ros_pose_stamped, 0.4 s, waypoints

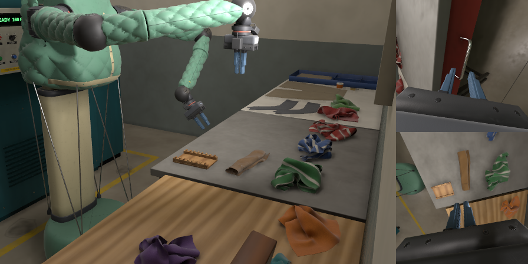R 933 -113 1174, 0 1 -100, 100 4 0, 9. L 546 343 778, 67 4 -74, -74 -5 -67, 30. Base. Camera 1479 -1346 1393, -47 82 -32, 86 51 2
right_pose: {position: {x: 0.9329, y: -0.1133, z: 1.1742}, orientation: {x: -0.694, y: -0.720, z: -0.003, w: 0.001}}
right_gripper: {position: 0.0093}
left_pose: {position: {x: 0.5464, y: 0.3434, z: 0.7785}, orientation: {x: -0.680, y: 0.640, z: -0.246, w: 0.260}}
left_gripper: {position: 0.0302}
base: {forward: 0.0000, left: 0.0000, turn_left: 0.000}

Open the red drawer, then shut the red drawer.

right_pose: {position: {x: 0.9334, y: -0.1137, z: 1.1740}, orientation: {x: -0.694, y: -0.720, z: -0.004, w: 0.002}}
right_gripper: {position: 0.0096}
left_pose: {position: {x: 0.5983, y: 0.3451, z: 0.7082}, orientation: {x: -0.679, y: 0.640, z: -0.248, w: 0.261}}
